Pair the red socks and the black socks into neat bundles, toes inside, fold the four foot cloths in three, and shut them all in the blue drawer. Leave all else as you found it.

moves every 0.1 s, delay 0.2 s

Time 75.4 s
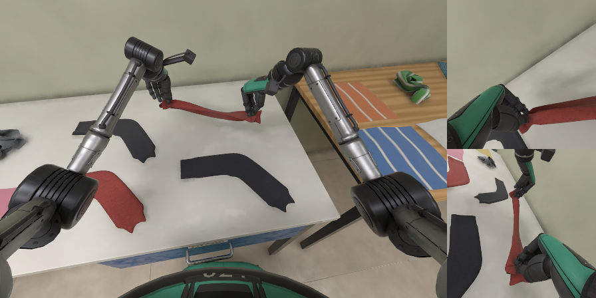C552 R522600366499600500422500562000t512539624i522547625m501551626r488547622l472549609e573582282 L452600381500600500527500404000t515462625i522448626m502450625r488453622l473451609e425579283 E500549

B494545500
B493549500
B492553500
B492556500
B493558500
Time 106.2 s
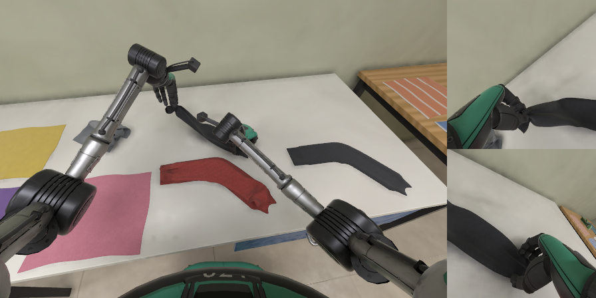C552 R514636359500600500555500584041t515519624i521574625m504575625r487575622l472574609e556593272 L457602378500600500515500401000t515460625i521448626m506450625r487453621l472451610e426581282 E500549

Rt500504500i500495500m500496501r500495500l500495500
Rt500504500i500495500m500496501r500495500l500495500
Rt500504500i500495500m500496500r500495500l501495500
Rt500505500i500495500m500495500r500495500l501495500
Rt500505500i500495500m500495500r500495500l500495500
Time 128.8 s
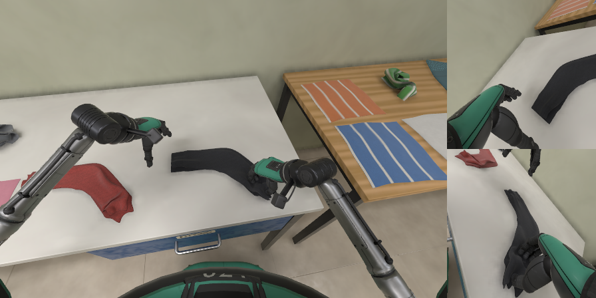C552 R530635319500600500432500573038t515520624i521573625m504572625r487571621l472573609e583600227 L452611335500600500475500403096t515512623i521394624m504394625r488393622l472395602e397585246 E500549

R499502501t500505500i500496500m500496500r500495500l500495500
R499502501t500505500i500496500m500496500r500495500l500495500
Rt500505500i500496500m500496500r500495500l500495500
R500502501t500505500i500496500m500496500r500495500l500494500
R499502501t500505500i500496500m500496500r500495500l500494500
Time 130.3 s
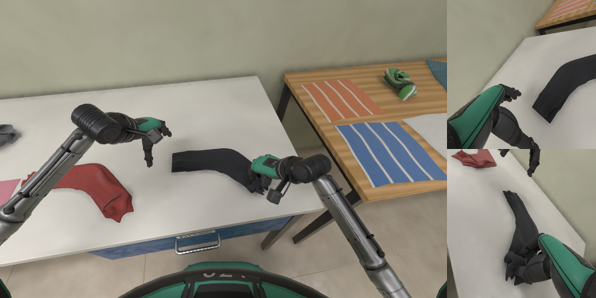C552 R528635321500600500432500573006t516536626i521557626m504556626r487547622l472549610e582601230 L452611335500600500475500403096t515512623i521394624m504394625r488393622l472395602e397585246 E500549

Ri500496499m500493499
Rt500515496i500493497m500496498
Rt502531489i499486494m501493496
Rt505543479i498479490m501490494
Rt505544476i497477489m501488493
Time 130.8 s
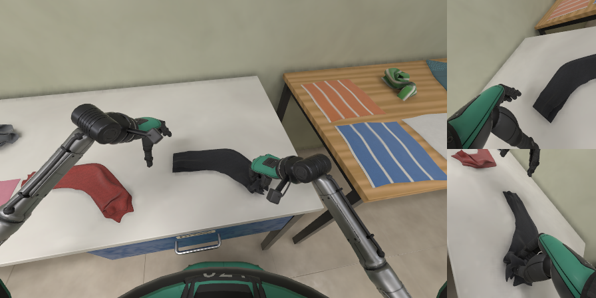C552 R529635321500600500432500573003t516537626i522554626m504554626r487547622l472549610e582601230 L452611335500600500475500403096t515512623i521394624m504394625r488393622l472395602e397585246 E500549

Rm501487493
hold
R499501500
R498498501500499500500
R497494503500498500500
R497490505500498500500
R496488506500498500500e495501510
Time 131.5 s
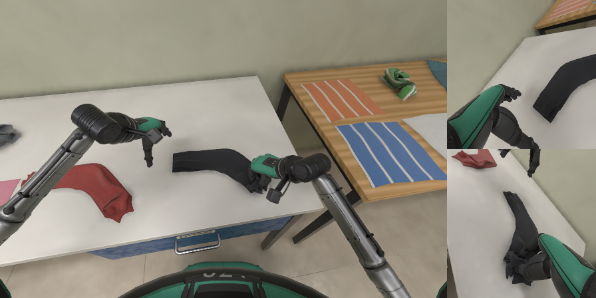C552 R528634322500600500431500572001t516539625i523555626m503555626r487547622l472549610e581601231 L452611335500600500475500403096t515512623i521394624m504394625r488393622l472395602e397585246 E500549

R494487506500498500500
R493486507500497500500
R492486508500497500500
R491486510500495500500
R490486511500493500500
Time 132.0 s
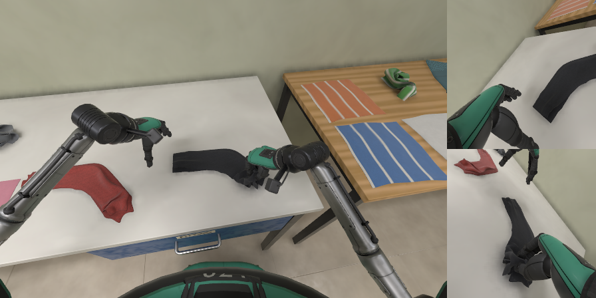C552 R525627325500600500428500569001t516539625i523555626m503555626r487547622l472549610e579602237 L452611335500600500475500403096t515512623i521394624m504394625r488393622l472395602e397585246 E500549

R488486511500492500500
R486486511500491500500
R485487512500491500500
R485491512500491500500
R484495512500491501500
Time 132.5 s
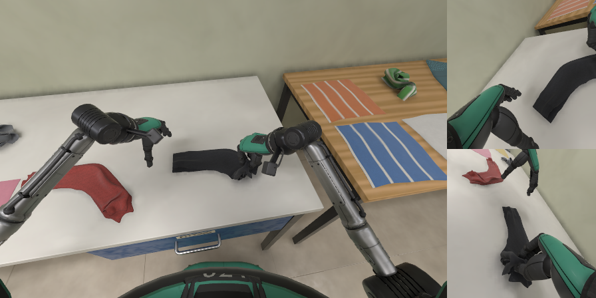C552 R518620331500600500419500558001t516539625i523555626m503554626r487547622l472549610e577600250 L452611335500600500475500403096t515512623i521394624m504394625r488393622l472395602e397585246 E500549

R483499512500492501500
R483502512500492500500i496476488
R482505512500492500500
R482506511500492500500
R484507509500493500500
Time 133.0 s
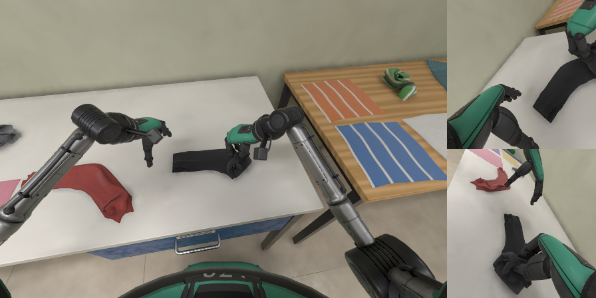C552 R509620337500600500411500545001t517539625i523555626m503554626r487546622l472549610e571598260 L452611335500600500475500403096t515512623i521394624m504394625r488393622l472395602e397585246 E500549

R486507507501494500500
R488509506501495501500e499495510
R490510505500495501500e503494510
R493511504500496500500
R494510503500497500500
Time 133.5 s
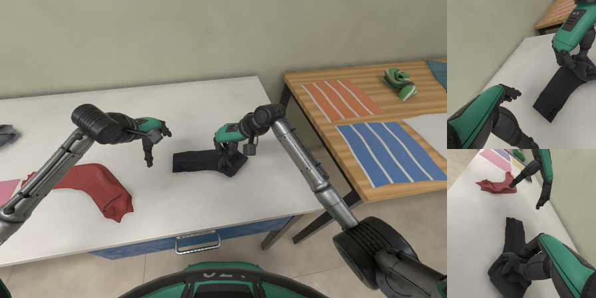C552 R502625341500600500406500535001t517539625i523555626m503554626r487546622l472549610e569595267 L452611335500600500475500403096t515512623i521394624m504394625r488393622l472395602e397585246 E500549

R495509502500498500500
R496507501500498500500
hold
hold
hold
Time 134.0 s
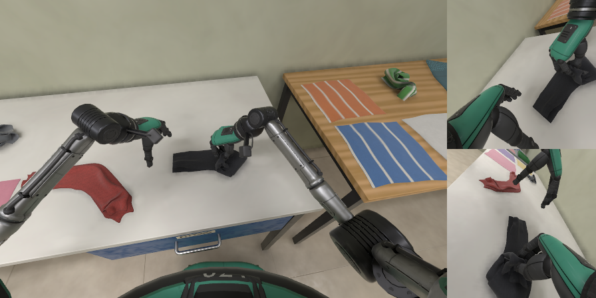C552 R499629342500600500405500531001t517539625i523555626m503554626r487546622l472549610e567595268 L452611335500600500475500403096t515512623i521394624m504394625r488393622l472395602e397585246 E500549

hold
R500503502
R501506505e504497505
R501507506e506495507
R503507507e506495506
hold
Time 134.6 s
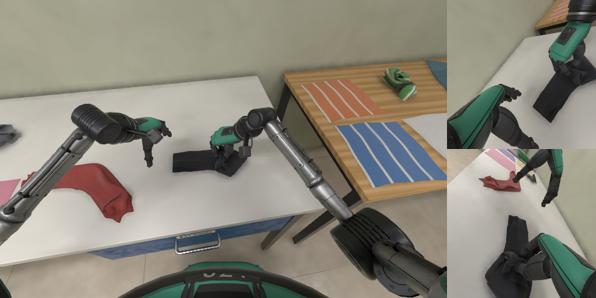C552 R500631344500600500405500531001t517539625i523555626m503554626r487546622l472549610e568593270 L452611335500600500475500403096t515512623i521394624m504394625r488393622l472395602e397585246 E500549

hold
hold
R500500500
Rt503537481i497479491m502490495r500503500l499503500
R500499500t500515493i498496497m501503498r499511501l498512501
Rt498488499i500516500m500515500r499523502l499524501
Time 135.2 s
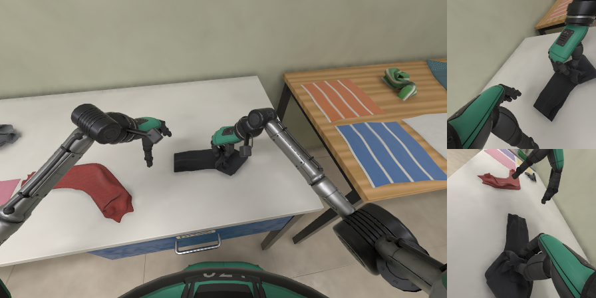C552 R500632345500600500405500531001t517539625i519556627m504554626r487548622l472550610e569593270 L452611335500600500475500403096t515512623i521394624m504394625r488393622l472395602e397585246 E500549

R500498500t498477500i502517500m500520500r500522500l501524500
Rt498474500i501519499m500519500r501514499
R500498500t499485500i500509499m500509500r501509499l502508499
R500498500t500496499i500503499r500506499
Ri500499500m500499500l500502499
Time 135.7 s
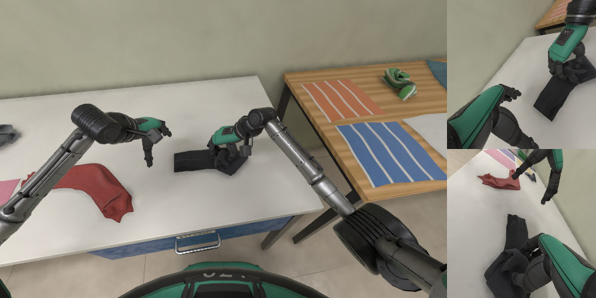C552 R500631345500600500405500531046t515516624i521577626m504577626r487573622l472577610e569593271 L452611335500600500475500403096t515512623i521394624m504394625r488393622l472395602e397585246 E500549

R500498500t500501500
hold
hold
hold
R500496500500501500500t500495500i500506500m500506500r500506500l500506500 L496499498
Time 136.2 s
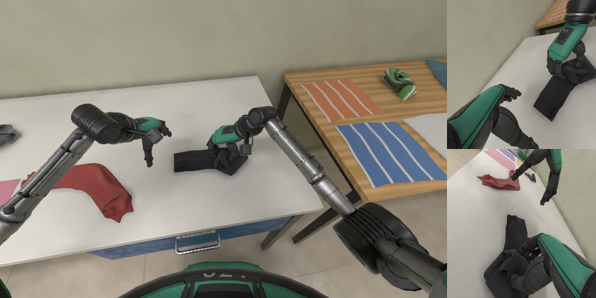C552 R500631345500600500405500531044t515517624i521576626m504576626r487577621l472579609e569593271 L452611335500600500475500403096t515512623i521394624m504394625r488393622l472395602e397585246 E500549

R500493500t500489500i500511500m500511500r500511500l500511500 L491498497500498500500
R500490500500502500500t500484500i500515500m500515500r500515500l501511499 L487498496500497500500
R500489500500503500500t500483500i500516500m500517500r500516500l501510497 L485498496500497500500e490492492
R499488500500503500500t500485499i500512500m500515499r501512500l500510496 L483498495500496500500
R499488500500503500500t500490500r501509500 L481497494500495500500
R498487500500503500500i500505500r500505500l500505498 L480497494500495500500
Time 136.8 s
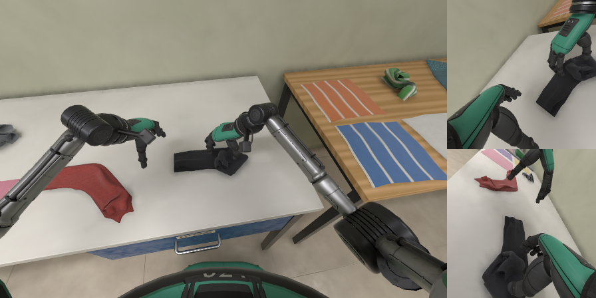C552 R500626345500600500406500534083t515498624i521596626m504596626r487596622l473594607e569592271 L446610334500600500478500402096t515512623i521394624m504394625r488393622l472395602e393582242 E500549

R498487500500503500500l500503499 L479497494500495500500
R497488500500504500500 L477498493500495500500
R497489500500504500500 L476498493499495500500
R496491500500507500500 L475497493499495501500
R495492500500510500500 L474497492500494500500
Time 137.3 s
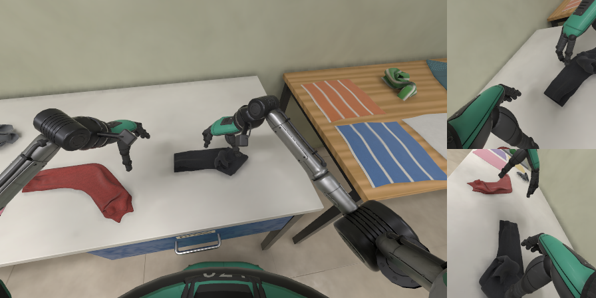C552 R499620345500600500408500540096t515491624i522603625m504602625r487602622l473600604e569592272 L435609330500600501487501401096t515512623i521394624m504394625r488393622l472395602e388577234 E500549

R493494500500514500500 L473498492500494500500
R489494499500517500500e497502498 L473498491500495500500
R485495499500519499500e498499502 L473498492500495501500
R482495500500519499500e497496506 L473498492500495501500
R479495499500519500500e493496507 L474498492499495500500
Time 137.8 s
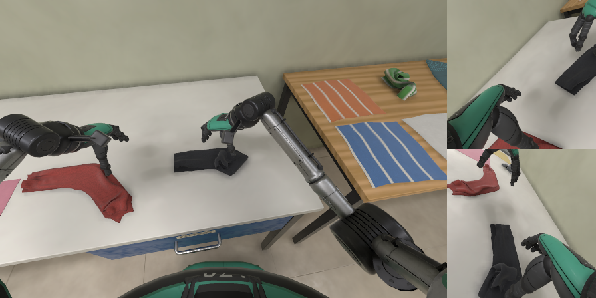C552 R494616345500600500422500563096t515491624i521602625m504602625r487602622l473600605e567593271 L420607326500600501498501400096t515512623i521394624m504394625r488393622l472395602e385573225 E500549

R477495499501518500500e490495509 L474499491499495500500
R475496498501518500500e486495510 L475499492500495500500
R473497498500517500500e483493512 L476498492500495500500
R472497498500517500500e480492512 L477498493500495501500
R472497499500516500500e475494509 L478499493500495501500
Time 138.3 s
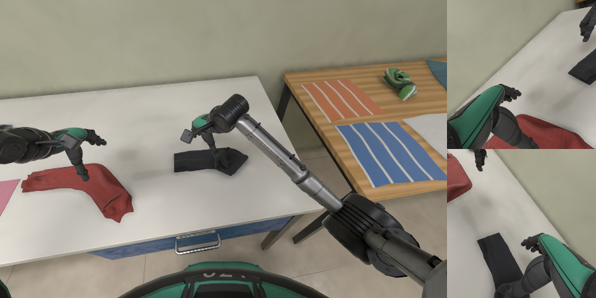C552 R483614344500600500445500583096t515491624i521602625m504602625r487603622l473600605e561590276 L408606322500600501506501400096t515512623i521394624m504394625r488393622l472395602e386573217 E500549

R472497499501515500500e471496504 L479499493499496500500
R473498498501514500500e470496502 L481499493499496500500
R475498498500512500500e475492506 L483499494500497500500
R478499499500511500500e480488510 L485500495500497500500
R480500499500509500500e484487511 L487499496500497500500
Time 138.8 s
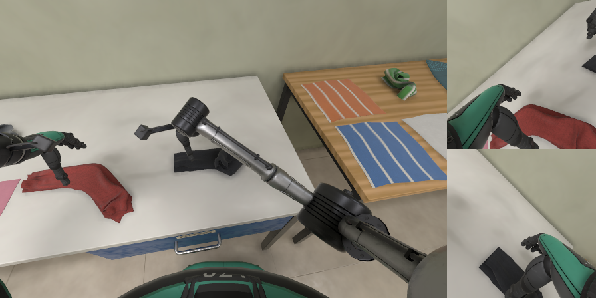C552 R467613344500600500472500596096t515491624i521602625m504602625r487603622l473600605e547587280 L396606318500600500514500401096t515512623i521394624m504394625r488393622l472395602e388574212 E500549

R484500499500508500500e487487510 L489499497
R491500499e493492506 L494500498
hold
hold
hold
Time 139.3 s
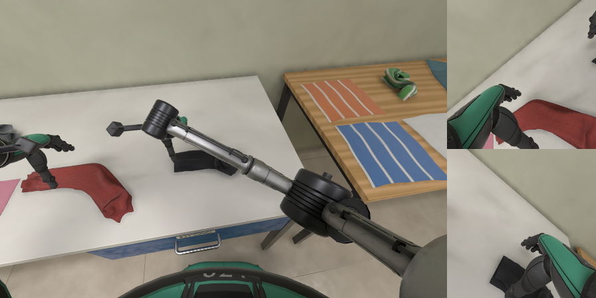C552 R460613343500600500482500598096t515491624i521602625m504602625r487603622l473600605e542582283 L391606317500600500517500401096t515512623i521394624m504394625r488393622l472395602e389574210 E500549

hold
R500504500t500504500i500497500m500496500r500497500l500497501 L500500500500499500500
R500509499t500510500i500491500m500491500r500491500l500493503e503498502
R500514499t500513500i500488500m500487500r500488500l500489504e506496505
R501515499t500512500i500489500m500488501r500488500l499495502e507495507 L500499500
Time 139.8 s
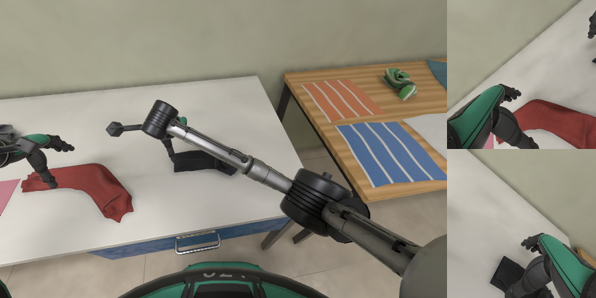C552 R460615343500600500482500598087t515496624i521598626m504598625r487598622l473594607e542582283 L391606317500600500518500402096t515512623i521394624m504394625r488393622l472395602e389574210 E500549

R501518498t500506500i500498500m500498500r500493500e507496506
R501519498t501519499i499491500m500494500r500496500l499501499e506495505
R500520498t500502500i499500500m500499500e505495505
R501520498t501512499i500493500m500494500e504495505
R501519498t500493500i500501500m500499500l499504499e503495506
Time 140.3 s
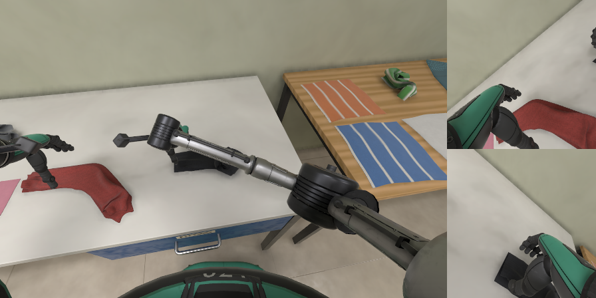C552 R461624342500600500482500598056t515515624i521585626m504586625r487587622l473586610e545579286 L391606317500600500518500402096t515512623i521394624m504394625r488393622l472395602e389574210 E500549

R501516499m500501500l499504499e502494505
R500514499i500502500m500502500l499504499e501495504
R500510499m500501500l500503499e500496503
R500506499e500498501
Re500499500
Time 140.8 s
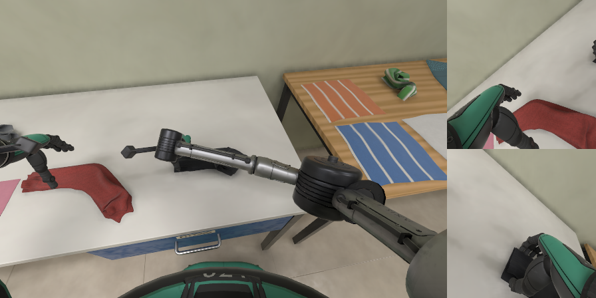C552 R461633341500600500482500598061t515509624i521585626m504585625r487586622l472589609e546576289 L391606317500600500518500402096t515512623i521394624m504394625r488393622l472395602e389574210 E500549

hold
hold
R500502500
R500505500e500497503
R500506499e500495504
R501505500e500495504
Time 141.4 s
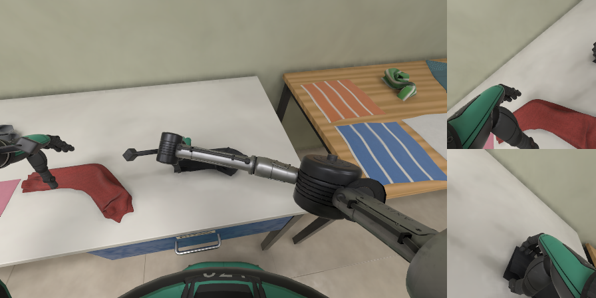C552 R461634342500600500482500598062t515509624i521585626m504585625r487586622l472590609e546576289 L391606317500600500518500402096t515512623i521394624m504394625r488393622l472395602e389574210 E500549

R501504500
hold
L500500500
hold
Rt500504500i500498499m500497500r500497500l500498500
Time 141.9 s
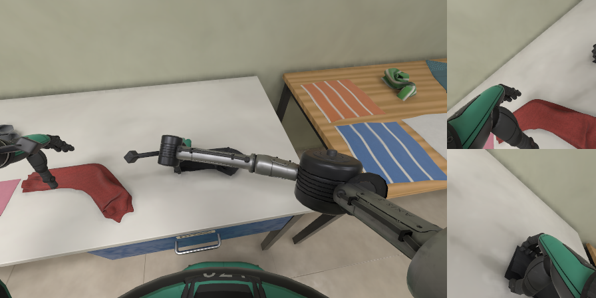C552 R461635342500600501482499598061t515509624i521585626m504585625r487586622l472590609e546575290 L391606317500600500518500402096t515512623i521394624m504394625r488393622l472395602e389574210 E500549

Rt500506500i500496499m500495500r500495500l500496500
R500502500i500495500r500495500l500497500
Rt500504501i500494501m500496501r500495500l499501499
Rt500504501m500496501r500495500l499503498
Rt500504500i500495500m500496500r500495500l499503498
Rt500504499i500495499m500495500r500495500l499508498
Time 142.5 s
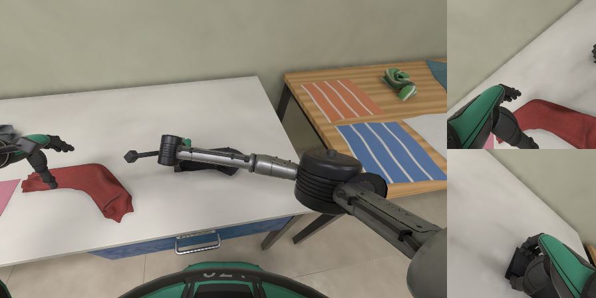C552 R461635342500600501482499598049t515516625i521579626m504580625r487579622l473583611e546575290 L391606317500600500518500402096t515512623i521394624m504394625r488393622l472395602e389574210 E500549

Rt500504499i500494499m500495500r500495500
Rt500504500i500495500m500496500r500495500
Rm500496500r500495500
Rt500503500i500496500m500496500r500495500
Rt500504500i500496500m500496501r500495500
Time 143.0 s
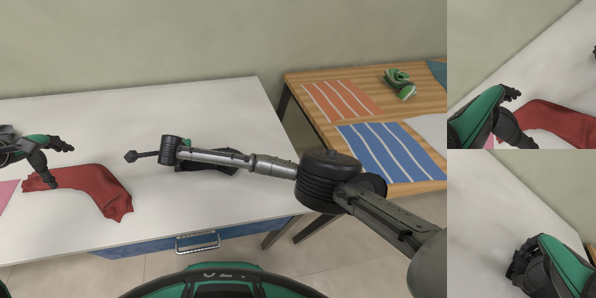C552 R461635342500600500482500598036t515522624i521572625m504573625r488570622l472590609e546575290 L391606317500600500518500402096t515512623i521394624m504394625r488393622l472395602e389574210 E500549

R501502499i500496500m500496501r500495500
Rt499503500i500496500m500496500r500495500
Rt499504500i500496500m500495500r500495500
Ri500496500m500495500r500495500
Rt500504500i500496500r500495500
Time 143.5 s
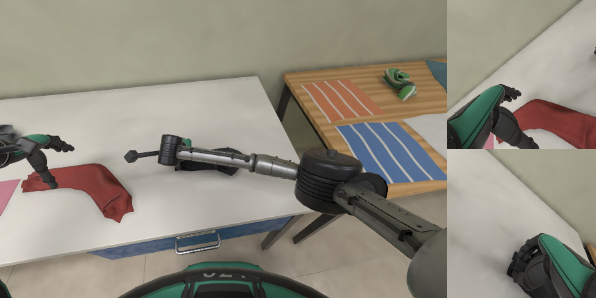C552 R461635342500600500482500598026t515526624i521567625m504567625r488563622l472590609e546575290 L391606317500600500518500402096t515512623i521394624m504394625r488393622l472395602e389574210 E500549

Rt500504500i500496500m500496500r500495500
Rt500504500i500496500m500496500r500495500
Rt500504500i500496500m500496500r500494500
Rt500504500i500496500m500496501r500494500
Rt500504500i500496500m500496501r500494500
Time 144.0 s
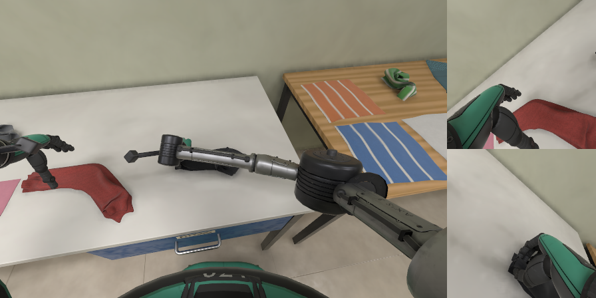C552 R461635342500600500482500598014t515532625i521561625m504560625r488555622l472590609e546575290 L391606317500600500518500402096t515512623i521394624m504394625r488393622l472395602e389574210 E500549

Rt500505500i500495500m500496500r500494500
Rt500505500i500495500m500495500
Rt500507499i500494500m500495500r500497499
Rt500503499i500493500m500495500
Rm500494499
